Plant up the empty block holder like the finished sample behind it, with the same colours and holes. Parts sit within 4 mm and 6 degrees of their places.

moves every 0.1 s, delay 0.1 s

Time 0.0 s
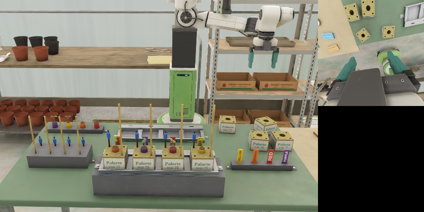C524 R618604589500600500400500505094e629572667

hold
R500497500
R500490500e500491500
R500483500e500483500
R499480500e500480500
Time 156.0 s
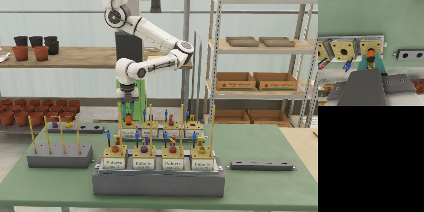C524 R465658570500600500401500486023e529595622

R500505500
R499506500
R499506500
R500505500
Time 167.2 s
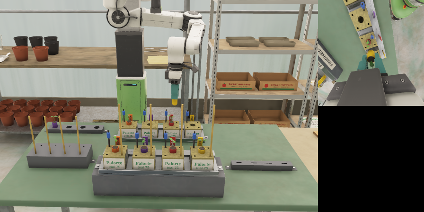C524 R521634570500600500517500598023e542563649

R548506495500502500500
R536513496
R518521498
R505530499500501499500
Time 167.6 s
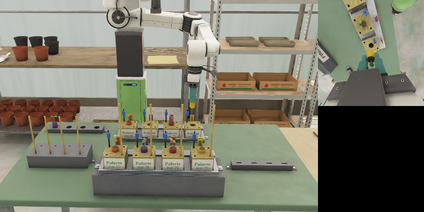C524 R539638568499600500519500598023e542563649

R500538500
R500537500e497518497
R500530500
R499519500
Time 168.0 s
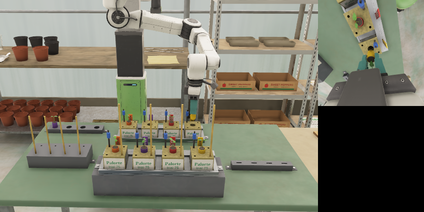C524 R540653568500600500520500598023e541572648

R499510500
hold
R500501500
hold
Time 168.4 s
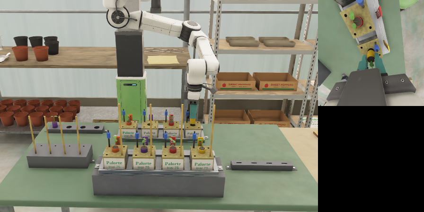C524 R540657568500600500520500598023e540575647

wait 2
R500500501
R500503501
R500505500
R500505500
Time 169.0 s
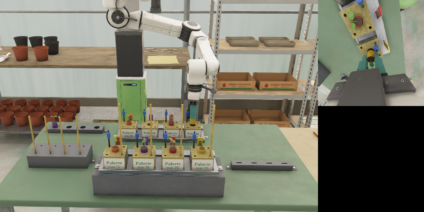C524 R540658568500600500520500598023e540575647

R500505500
R500506500
R500506500
R500505500
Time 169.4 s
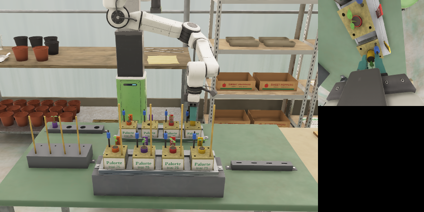C524 R540660568500600500520500598023e540577647

R500505500
R500506500
R500506500
R500505500
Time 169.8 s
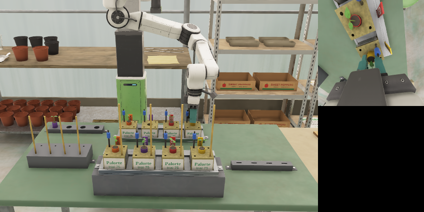C524 R540663568500600500520500598023e539578647

R500505500
R500505500
R499506500
R499506500
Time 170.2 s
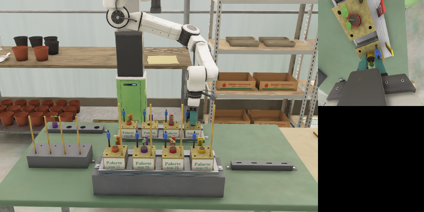C524 R540665568500600500520500598023e539580646

R500504500
hold
R500500500
hold
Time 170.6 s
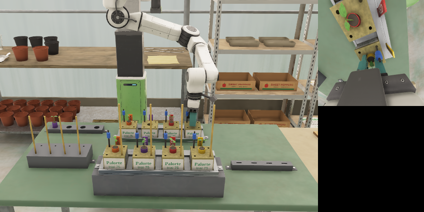C524 R540667568500600500520500598023e539581646

hold
hold
hold
hold
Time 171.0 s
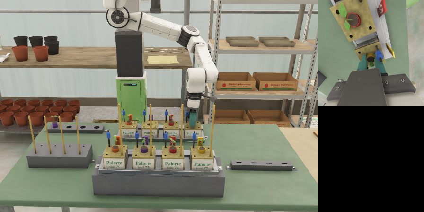C524 R540667568500600500520500598023e539581646

hold
R500500500500500500515
hold
hold
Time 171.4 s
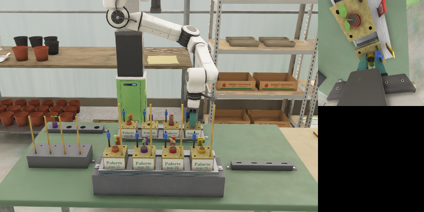C524 R540667568500600500520500598023e539581646

hold
hold
hold
hold
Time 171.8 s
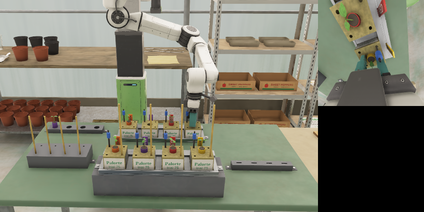C524 R540667568500600500520500598036e539581646

hold
R500495501
R500483501
R500469500
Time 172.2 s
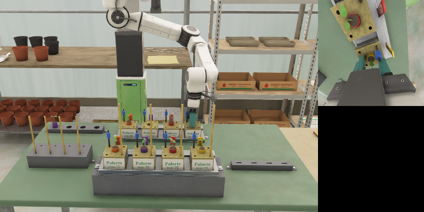C524 R540665568500600500520500598038e539580646

R500456500
R499451500
R496458501e505474504
R488469501
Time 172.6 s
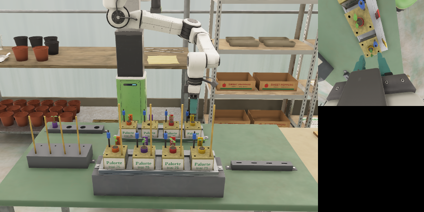C524 R539647568500600500520500598038e541572649

R470478503
R454485504
R447491505500499500500
R445494505500498500500e500499491
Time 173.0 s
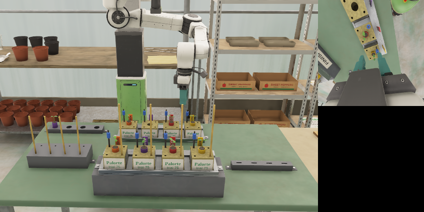C524 R525639570500600500520500598038e542566649

R443496505500498501500e500500487
R443497505500498501500e500503484
R443499506e499505478
R444500506500499500500e497508472
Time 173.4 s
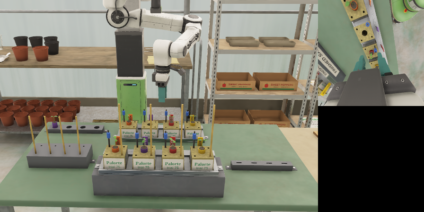C524 R501637572500600500517500599038e542566645

R443500505500498500500e496510467
R443501505
R443501505500498501500
R444501505
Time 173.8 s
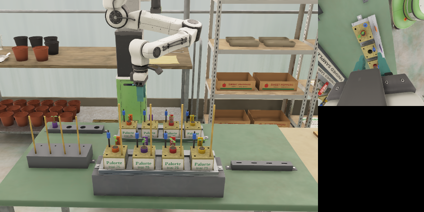C524 R477637575500600499515501599038e540570631

R444502505500498500500
R443503506501498500500
R443503506501498500500
R444504505500498500500
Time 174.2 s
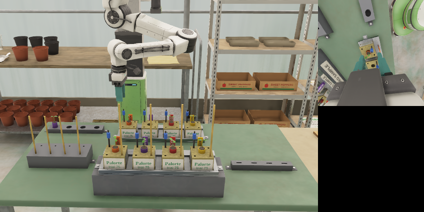C524 R453638577500600500512500599038e532578610

R444504505
R444505505500498501500
R444506505
R444506505500498500500
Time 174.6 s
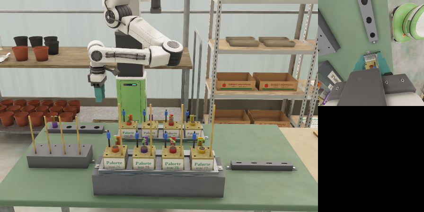C524 R429641579500600500509500600038e514587588

R443507506e443514463
R444508506500499500500e443501463
R444509505500498501500e442496467
R445510505
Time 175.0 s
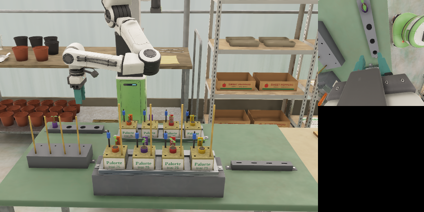C524 R405644582501600500507500600038e489592571

R445512505499498501500
R446515505
R448519505500499500500
R456526504500499500500
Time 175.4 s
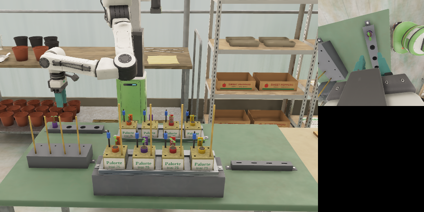C524 R382650584500600500505500600038e464596564

R473534502e476513505
R489540501e492514508
R497540499
R500536499e504521514
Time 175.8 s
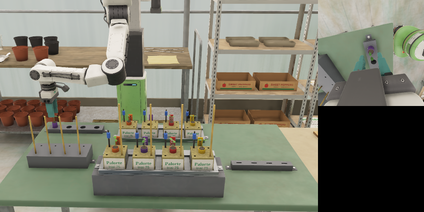C524 R371665586501600500504500600038e452601566

R501527499
R500517500
R500507500
hold
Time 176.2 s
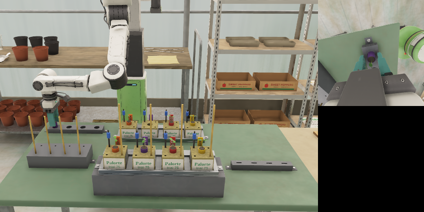C524 R371675585500600500504500600038e452608570

hold
R500499500500500500483
hold
R500500501
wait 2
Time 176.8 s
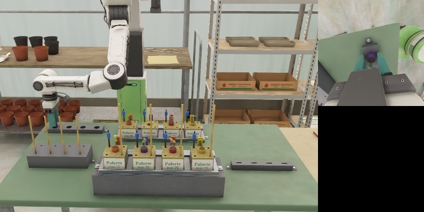C524 R371675585500600500504500600033e453608571

hold
R500499500
R500490500
R501478500
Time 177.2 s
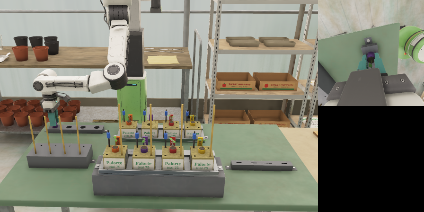C524 R371675586500600500504500600023e452608571

R508466499
R518458498
R531460496500501500500
R541466495e541482495
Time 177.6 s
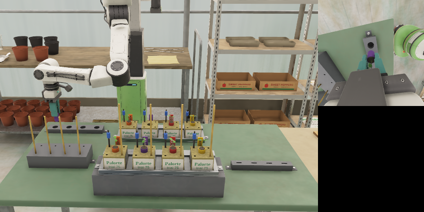C524 R377660585500600500504500600023e456604568

R548473494500502500500e548482500
R550477494500502500500e551483505
R552480494500502499500
R553483494501502499500
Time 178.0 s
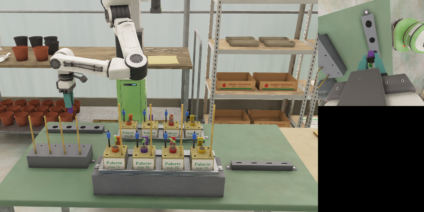C524 R397648582499600499507501600023e476596568

R553485494501502499500
R553486493500502500500
R553486493500502500500
R554487494500502500500
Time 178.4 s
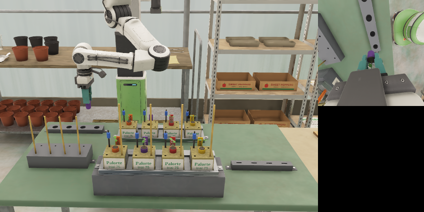C524 R420642579499600499510501599023e499589576

R554489494500502499500e549475538
R554490494500502499500
R554491493500502500500
R554492493501502500500
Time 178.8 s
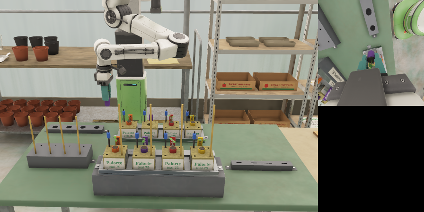C524 R443637576500600499513501599023e521579593

R554493493501502499500
R554494493500502499500
R555495493500502500500
R555497493500502500500
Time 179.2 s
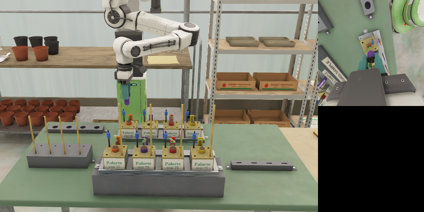C524 R466635573500600500516500599023e535571614

R552500494500502500500
R548504494499502500500e507491533
R533513496
R516523498500501499500
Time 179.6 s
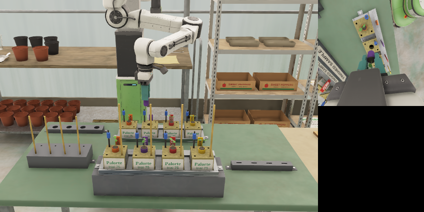C524 R487636570499600500519500598023e540567631

R504533500500502499500
R501539500
R500536500
R500528500500500500500
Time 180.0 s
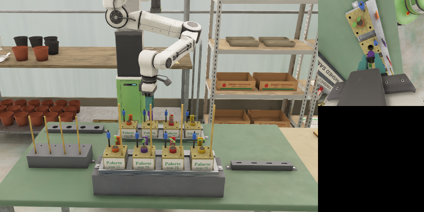C524 R490650570500600500520500598023e540573634

R499517500
R500508500
R500502500
hold
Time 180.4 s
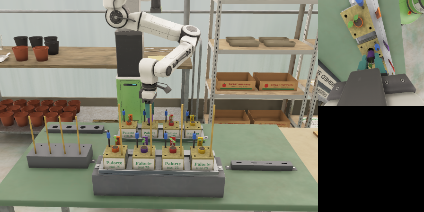C524 R490657570500600500521500598023e538578634

hold
R499501500
R499503500
R499504500
R499505500
R499506500
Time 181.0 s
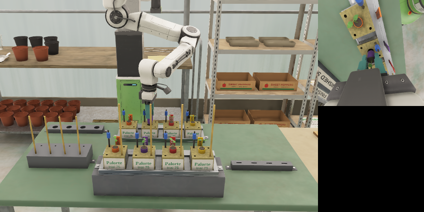C524 R489658570500600500521500598023e538579634

R500506500
R500505501
R500505501
R500505500
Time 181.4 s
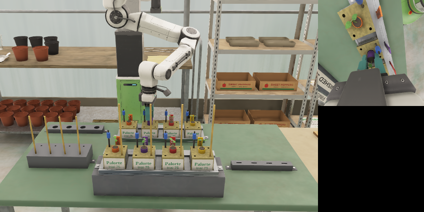C524 R489660570500600500521500598023e538581634

R500505500
R500506500
R500506500
R500505500
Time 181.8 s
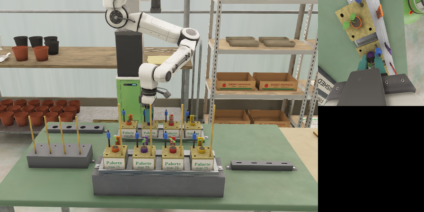C524 R489663570500600500521500598023e537582634

R500505500
R500506500
R499506500
R499505500
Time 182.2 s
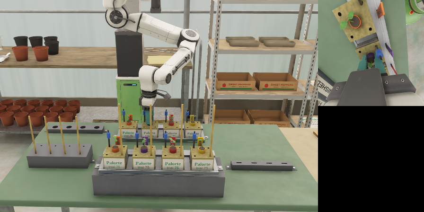C524 R489665570500600500521500598023e537583633

hold
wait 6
R500500500500500500513
hold
hold
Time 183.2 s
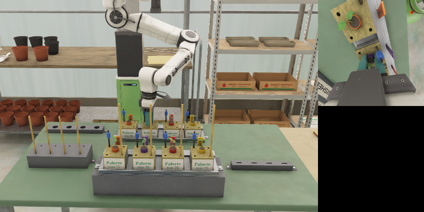C524 R489667570500600500521500598023e536584633

hold
hold
R500499500
hold
R500491500
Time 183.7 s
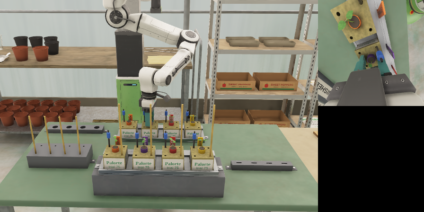C524 R489667570500600500521500598036e536584633

R500479500
R500464501
R500453501
R497447498500499500500
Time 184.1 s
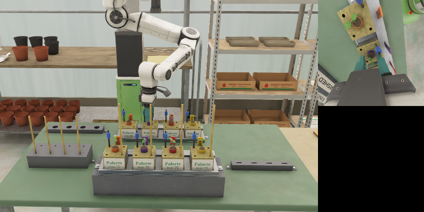C524 R489658570500600500520500598036e538580634

R493448494500497500500
R488456489500492500500
R482467484500486500500
R477477481500482500500e494493467
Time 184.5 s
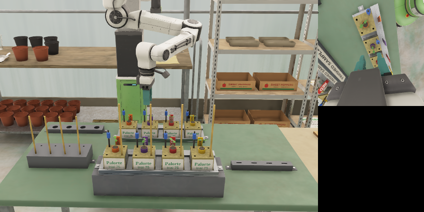C524 R487637567500600499515501599036e540570630

R476483480500481500500e492494465
R476485479500481500500
R475486479500481501500
R475488478500481501500
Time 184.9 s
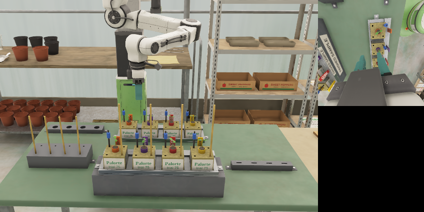C524 R477629559500600499488501599036e536567616

R475490478500481500500
R474491478500481500500
R474491478500481500500
R474492478500481500500e482496469
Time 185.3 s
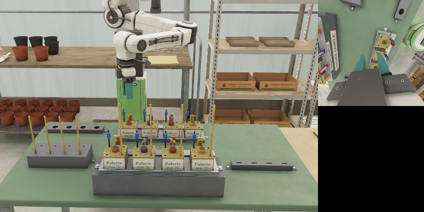C524 R466624550500600500461500592036e530567602

R474493478500482500500
R474493478500482500500
R474494477500481500500
R474495477499481500500
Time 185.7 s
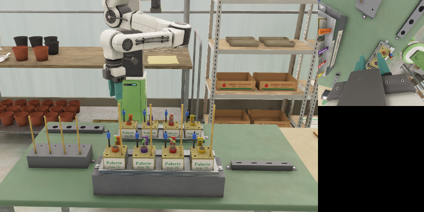C524 R454621540500600500437500578036e521566588

R474495477499481500500
R474496478500481500500
R474497478500481500500e474496476
R473497477499481500500e475494478
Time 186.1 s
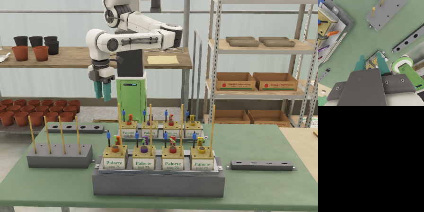C524 R443619531500600500418500557036e511566577

R473497477499481500500
R473499477500481500500
R474501477500481500500
R474504478499482500500
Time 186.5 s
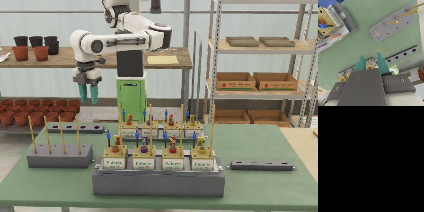C524 R432618521500600500405500531036e499565568

R474508478499482500500
R480516483500486500500
R489527491500492500500
R497534497499496500500e496515501
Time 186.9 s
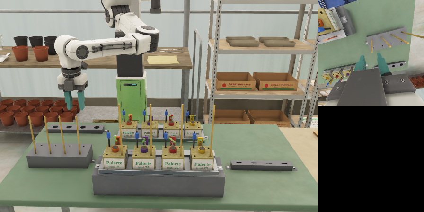C524 R421622512501600501400501506036e486567562

R499536500
R500530500
R500522501
R500511500
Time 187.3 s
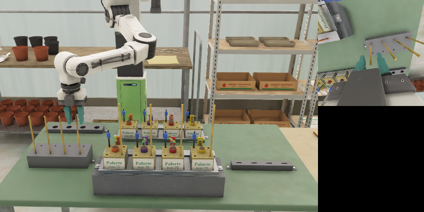C524 R420637511501600500400501503036e485574562

R500504500
hold
hold
R500500500500500500464
hold
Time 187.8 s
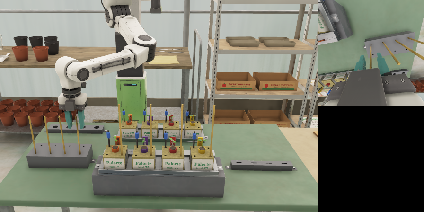C524 R420640511501600500400501503036e484576563

hold
hold
hold
hold
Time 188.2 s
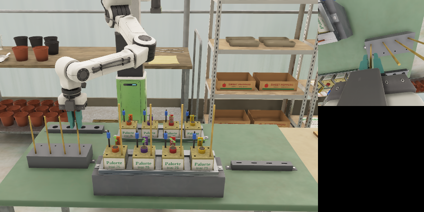C524 R420640511501600500400501503013e484576563

hold
hold
R500496501
R500485501
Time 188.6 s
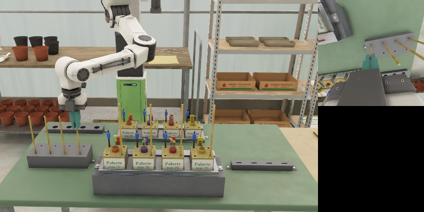C524 R420640511500600500400500503005e484576563

R500472500
R500459500e502477496
R502454501e506473498
R512457505e514477503
